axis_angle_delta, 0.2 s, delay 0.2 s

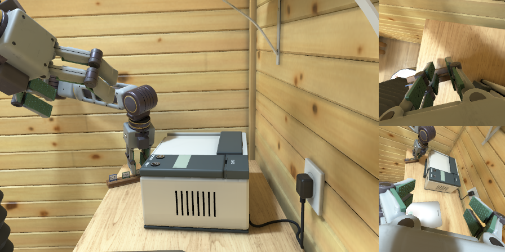R 453 -36 343, 41 68 -61, 91 -36 22, 112. L 435 444 50, -16 30 -94, 89 45 0, 27. Camera 625 -514 414, -2 97 -25, 100 1 -4

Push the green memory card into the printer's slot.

right position: -0.1 0.0 0.0; rotation: 0.49 -0.85 0.16 0.1
left position: -1.6 -0.7 2.0; rotation: -0.43 -0.77 -0.48 0.2; gripper: 2.7
